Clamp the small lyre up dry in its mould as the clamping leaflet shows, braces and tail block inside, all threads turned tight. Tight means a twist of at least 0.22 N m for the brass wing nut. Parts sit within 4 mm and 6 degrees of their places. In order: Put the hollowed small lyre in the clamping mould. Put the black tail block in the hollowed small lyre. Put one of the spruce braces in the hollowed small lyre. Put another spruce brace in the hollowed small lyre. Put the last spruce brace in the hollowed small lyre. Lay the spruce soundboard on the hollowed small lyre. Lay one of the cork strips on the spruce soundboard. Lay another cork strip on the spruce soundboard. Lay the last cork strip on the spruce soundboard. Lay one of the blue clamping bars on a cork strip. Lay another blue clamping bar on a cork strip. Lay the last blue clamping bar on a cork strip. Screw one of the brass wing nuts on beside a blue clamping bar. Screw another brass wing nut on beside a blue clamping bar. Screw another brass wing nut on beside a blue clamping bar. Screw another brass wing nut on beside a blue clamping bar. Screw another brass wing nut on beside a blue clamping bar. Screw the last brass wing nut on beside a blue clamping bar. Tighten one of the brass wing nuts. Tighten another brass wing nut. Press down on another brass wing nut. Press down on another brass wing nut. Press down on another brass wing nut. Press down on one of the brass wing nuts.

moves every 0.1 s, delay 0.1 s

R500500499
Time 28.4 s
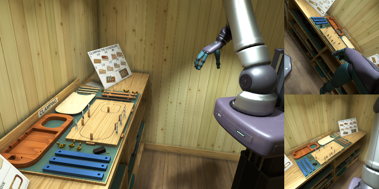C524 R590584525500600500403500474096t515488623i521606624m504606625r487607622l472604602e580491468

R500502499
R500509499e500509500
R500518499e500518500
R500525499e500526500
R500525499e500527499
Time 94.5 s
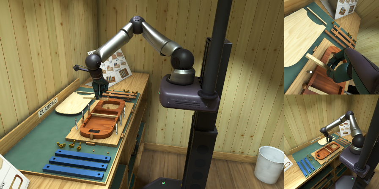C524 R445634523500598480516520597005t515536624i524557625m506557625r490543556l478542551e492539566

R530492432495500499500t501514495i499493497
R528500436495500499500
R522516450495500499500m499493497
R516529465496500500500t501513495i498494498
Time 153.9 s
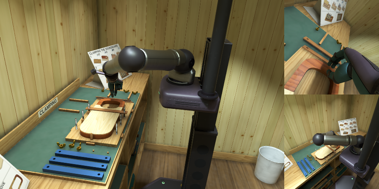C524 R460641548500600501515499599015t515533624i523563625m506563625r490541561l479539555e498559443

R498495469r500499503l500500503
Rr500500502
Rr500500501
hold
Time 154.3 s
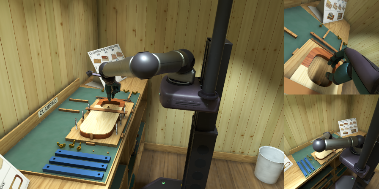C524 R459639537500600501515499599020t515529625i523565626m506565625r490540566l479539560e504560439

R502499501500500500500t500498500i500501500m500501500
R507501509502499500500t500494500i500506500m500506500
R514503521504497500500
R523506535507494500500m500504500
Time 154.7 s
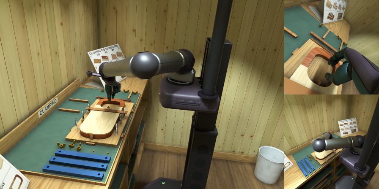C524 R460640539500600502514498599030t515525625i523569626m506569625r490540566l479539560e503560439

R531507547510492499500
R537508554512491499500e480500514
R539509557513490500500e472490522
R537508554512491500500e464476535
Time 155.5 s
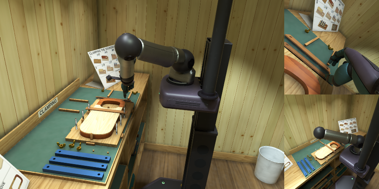C524 R481645568500597524497476597032t515523625i523571626m506570625r490540566l479539560e484541466

R525506539510493502500e465477590
R521509534508493502500e471500570
R516510525506494502500
R510508515
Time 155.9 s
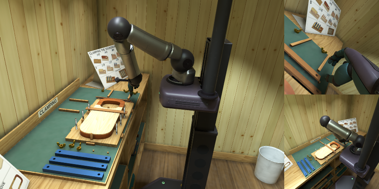C524 R488647580498594533491467594032t515523625i523571626m506570625r490540566l479539560e475537490

hold
hold
hold
hold
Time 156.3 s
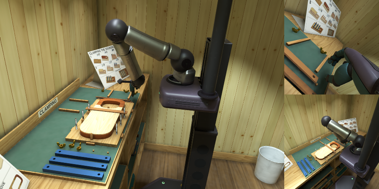C524 R490649581496594534489466593032t515523625i523571626m506570625r490540566l479539560e473538494

R501506502
R500513503
R500518503
R500519502
R501517501
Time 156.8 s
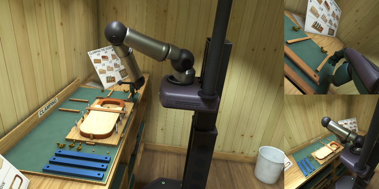C524 R489652582496594534490466593032t515523625i523571626m506570625r490540566l479539560e471543495

R500513500
R494508501
R486504502
R476501503
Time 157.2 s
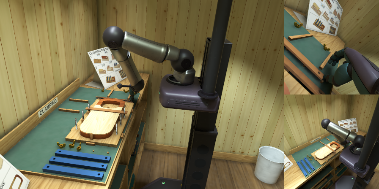C524 R488656582496594534490466593032t515523625i523571626m506570625r490540566l479539560e470547495

R470500504
R466500505
R465500505
R464500505
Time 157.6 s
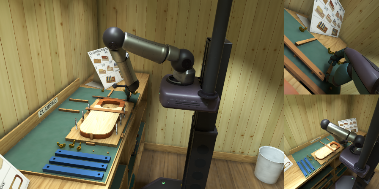C524 R479657584496594534490466593032t515524625i523571626m506570625r490540566l479539560e470547491

R464499505
R464500505e503520475
R464500505e503525473
R464499505e504531471
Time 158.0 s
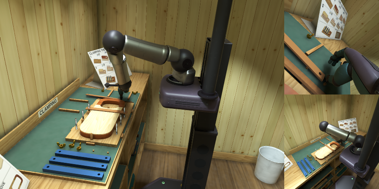C524 R468657585497594534490466593032t514524625i523571626m506570625r490540566l479539560e471552484

R464499504e503528477
R468500503e501516490
R473500502
R483500502
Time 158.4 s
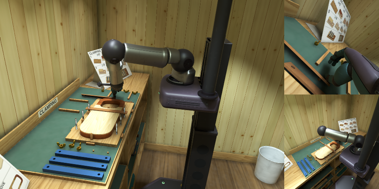C524 R457657587497594534489466593032t515524625i523571626m506570625r490540566l479539560e471558480

hold
Rt501498500
hold
hold
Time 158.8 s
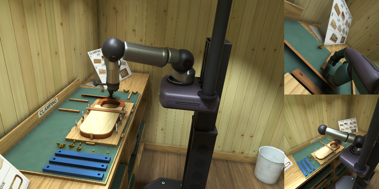C524 R453657587496594534490466593031t514525624i523571626m506570625r490540566l479539560e471556482

Rt501497500
hold
hold
hold
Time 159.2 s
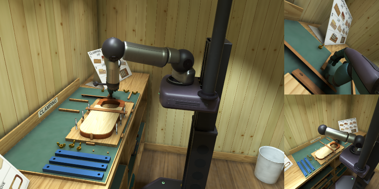C524 R453657587496594534490466593031t515524624i523571626m506570625r490540566l479539560e471556482

R502498502t501497501
R502495503
R502490504t501497501
R503485503
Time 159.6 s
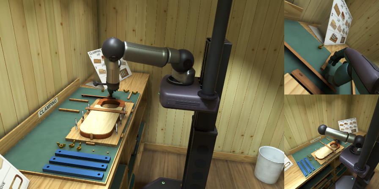C524 R453656588496594534489466593033t515522625i523571626m506570625r490540566l479539560e471556482

R508481501t500501500
R514479498e507483493
R523481493e508479495
R531486490
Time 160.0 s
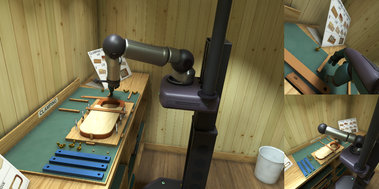C524 R456650587496594534489466593033t516522625i523571626m506570625r490540566l479539560e473551480

R532492489
R528497491
R518499494
hold
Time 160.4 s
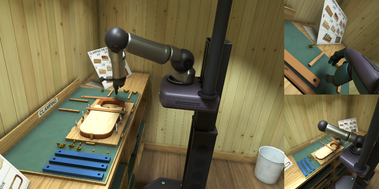C524 R464648584496594534490465593033t516522625i523571626m506570625r490540566l479539560e474544481

hold
hold
R502500501
hold
hold
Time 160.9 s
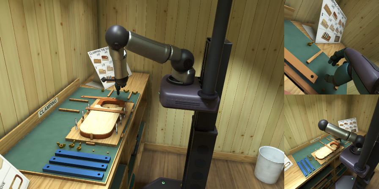C524 R466648583496594534490466593033t516522625i523571626m506570625r490540566l479539560e475543482

hold
R501495500
R501491500
R501491501
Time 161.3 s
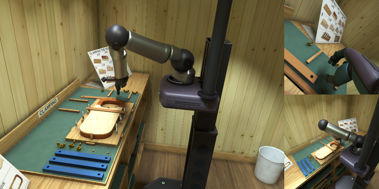C524 R466647583496594534489466593033t516522625i523571626m506570625r490540566l479539560e475542481

hold
hold
hold
hold
hold
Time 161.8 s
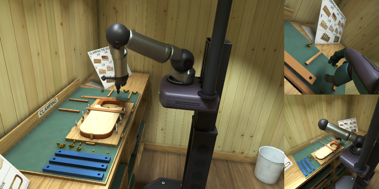C524 R466645583496594534490466593033t516522625i523571626m506570625r490540566l479539560e475542481

Rt499497500i500505501m499496498
Rt499487501i498517502m499483486
Rt499474500i496527500m499476470
Rt500470498i495527497m500479456
Rt501478497i494518496m501490468
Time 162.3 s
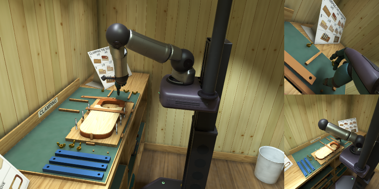C524 R466645583496594534490466593057t515499625i520597626m505545594r490540566l479539560e475542481

hold
Rt500496499m501500494
Ri499501500m500500496
hold
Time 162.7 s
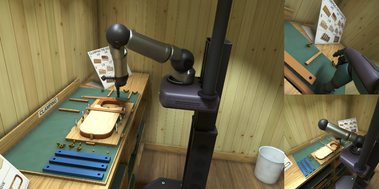C524 R466645583496594534490466593072t515487623i516606624m506543576r490540566l479539560e475542481

Rt500505502i499492502
R495500501498502500500t500512501i500487501e501506492
R485502500496503500500t500512501i500486500e500505496
R475505499493504499500t500512500i500488493e498490515
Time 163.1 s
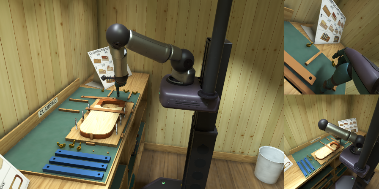C524 R465646584497594533491467594056t515497625i515593625m506543575r490540566l479539560e475543480

R463508498490506499500i501486482e497465555
R454510498487509498500t500503497i501488484e499451586
R447510498485511498500t500506493i501490490
R444509497483512498500t501511485i500497498
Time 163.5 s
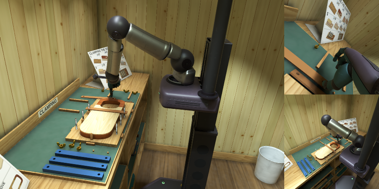C524 R451649583500598522499478598039t515506622i516576608m506543575r490540566l479539560e475531500

R447508496484511498500t500510484i500496500
R452508497485510499500t500509489
R461510498488507500500t499500502i500496499m500500499
R470511498490506500500t501509499i502489496m500500497r500500498l500500498
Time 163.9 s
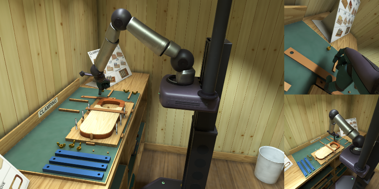C524 R435652582503600506510494599025t516517608i517572608m506543575r490540566l479539560e476530522

R482509499t500503498i500498500m500501500r500499500l500500499
R491505499t501512493i501493497m500500498r500500498l500500498
Rt500499498i499506502m500500501r500500501l500500501
Rm500500501
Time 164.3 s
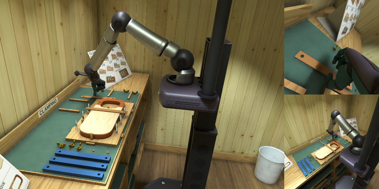C524 R431655581503600501513499599014t516526605i518566605m506543573r490540565l478539558e476533527

hold
hold
R500510500i500501500e494510496
R500520500
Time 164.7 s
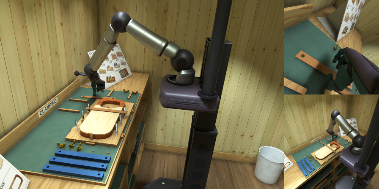C524 R430655581503600501513499599022t516521606i517572608m506544574r490540566l478539559e475533527

R500525500
R501522500
R501513501
hold
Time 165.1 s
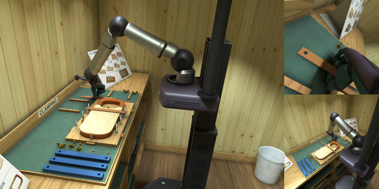C524 R430662581503600501513499599022t516521606i517572607m506544574r490540566l478539559e472539527

hold
Rt501505500i501495500
R501500500
Ri501495500
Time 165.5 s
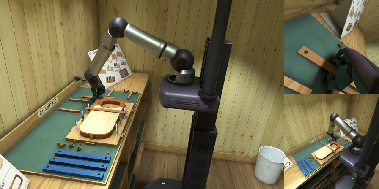C524 R430663581503600501513499599017t517524606i517569607m506544574r490540566l478539559e472539527

Ri500495500
Rt500501500i500495500
Rt500502500i500495500
Rt500499500i500499500
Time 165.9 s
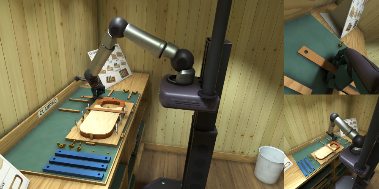C524 R430663581503600501513499599012t517526606i518564608m506544574r490540566l478539559e472539527

Rt500501499i500498498m500500499r500500499l501500499
Rt500504498i501496497m500500497r500500497l501500497
Rt500507498i501494497
Rt500506498m500500497r500500497l501500497
Ri501492498m500500497r500500497l501501497
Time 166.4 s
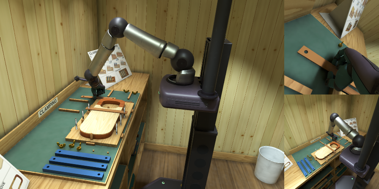C524 R430663581503600501513499599012t517527606i518564607m506544571r490540563l479539557e472539527

Rm500500497
Rm500500497r500500497l500500498
Rm500500497r500500497l500500498
hold
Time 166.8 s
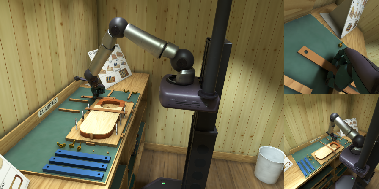C524 R430663581503600501513499599011t517528606i517564608m506544567r490540560l479540554e472539527

Rm500500497r500501498l500501498
hold
R501498500
R501494500m500501498r499501499l500501499
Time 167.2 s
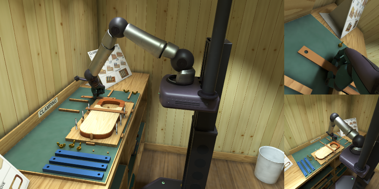C524 R430663581503600501513499599011t517528607i517564608m506544564r490541557l479540552e472539527

R501486500
R502477499
R504466491i501492496r500501499
R507460479500500501500
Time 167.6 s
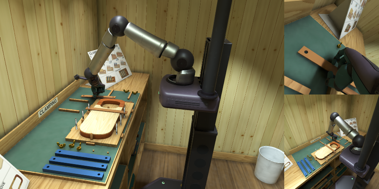C524 R430658581503600501513499599012t517528607i517564608m506545563r490541557l478541551e474534526

R511462461e517464473
R515469445500500501500
R518478434500500501500
R520484430500501502500
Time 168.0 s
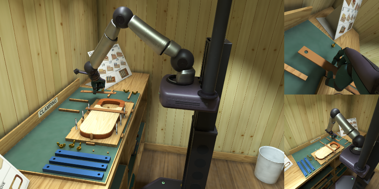C524 R433647569502600501513499599012t517528607i517564608m506545563r490542556l478541551e480523517

R521487429e517479459
R521489429
R521490428500500501500
R521490428500500501500
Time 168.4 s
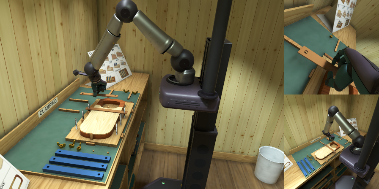C524 R438643546500600501514499599012t517528607i517564608m506545563r490542556l478541551e485517504

R520490428499500502500e518487466
R521490429499501502500
R520490430
R520491432
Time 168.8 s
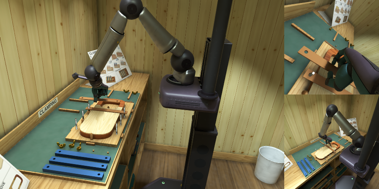C524 R443640523498600501514499599012t517528607i517564608m506545563r490542556l478541551e490513493

R519492438500501501500
R517495445e513498476
R513500457
R510505468
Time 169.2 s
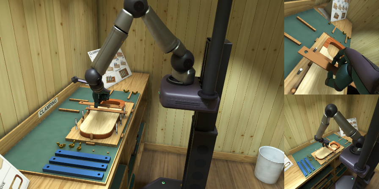C524 R448638503496600501515499599012t517528607i517564608m506545563r490542556l478541551e494512486

R506506482499500500500
R504504491
hold
hold
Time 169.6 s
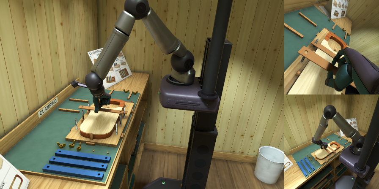C524 R450640497496600501515500599012t517528607i517564608m506545563r490542556l478541551e494513484

hold
hold
R501501501500499500500
R501504502499498500500
R501505502
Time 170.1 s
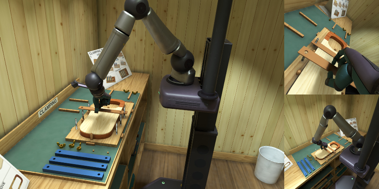C524 R450640497497600500514500599012t517528607i517564608m506545563r490542556l478541551e494513484

R501505502
hold
hold
hold
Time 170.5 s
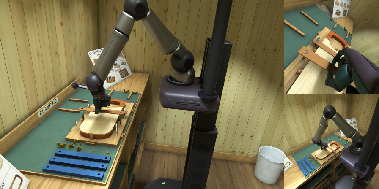C524 R450642497497600500513501599012t517528607i517564608m506545563r490542556l478541551e493514484

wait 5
R501500502
R501500502500501500500
R501501503
R501502503
R502503503
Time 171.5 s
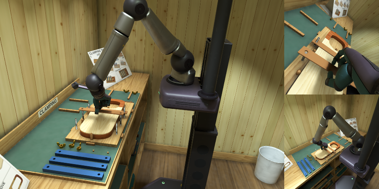C524 R450642497497600500514501599012t517528607i517564608m506545563r490542556l478541551e493514484

R502504503
R502504503
R501503502
R501503501
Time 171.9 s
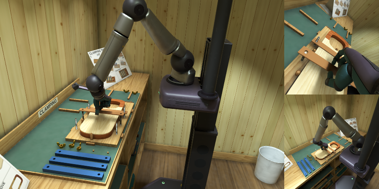C524 R450643498497600500514500599012t517528607i517564608m506545563r490542556l478541551e492515484

R501503500
hold
hold
hold
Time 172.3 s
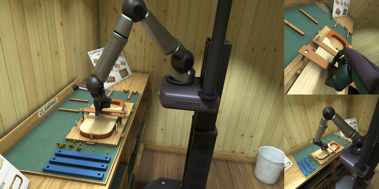C524 R450644498497600500514501599012t517528607i517564608m506545563r490542556l478541551e492516483

hold
R501504500
R501508500
R500512500
R501513500
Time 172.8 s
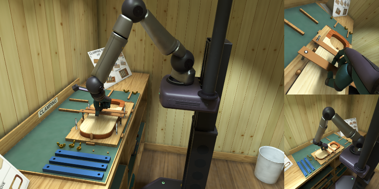C524 R450646498497600500514501599012t517528607i517564608m506545563r490542556l478541551e491517483

R501513501
R501512501
R501510501
Rt500504498i501494497r500501500
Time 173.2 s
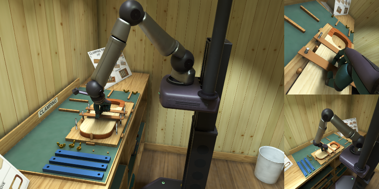C524 R450650497497600500514501599012t517528607i517564608m506545563r490542556l478541551e488520482

R501503501t500501499i500498499
Rt500499500i500501500r500499500
Rt500496500i500503500r500499500
Rt499494501i499505500
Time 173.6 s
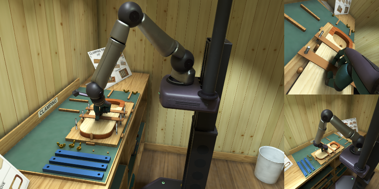C524 R450651497497600500514501599012t517527607i517565608m506545563r490542556l478541551e488521481

Rt499494500i499508499m500499505r500500503l500500503
Ri499505499m500498507r500499504l500499503
Rt500499499m500498508r500499507l501498506
Rm500500506l500499503
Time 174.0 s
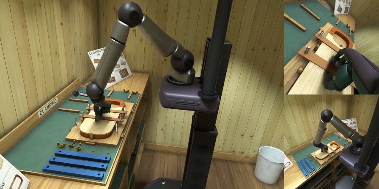C524 R450651498497600500514501599022t516521607i517572607m506543568r490541560l478541554e488521481

Rm500501504r500499504l500500503
Rm500501503r500500502l500500502
Rr500500502
hold
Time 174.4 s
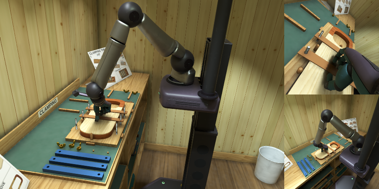C524 R450651498497600500514501599022t517521606i517572607m506543574r490540566l478540558e488521481

Rl500500501
hold
R501498502500499500500
R503487507500495500500l501500501
R506475515500489499500e518476507
R512463529500480499500
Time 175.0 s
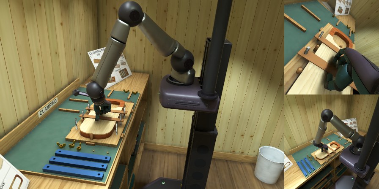C524 R450649499497600500510500600022t517521606i517572607m506543574r490540566l479540559e490518482

R517458541500471499500
R521457551501465499500
R523458554501463498500
R523462551501465498500
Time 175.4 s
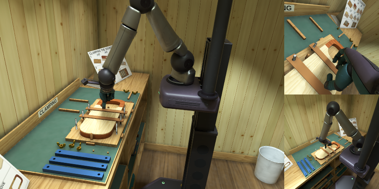C524 R456636513498600500476500597022t517521606i517572607m506543574r490540566l479540559e503504490

R521467544501469498500
R516478530500479499500
R510488517
hold
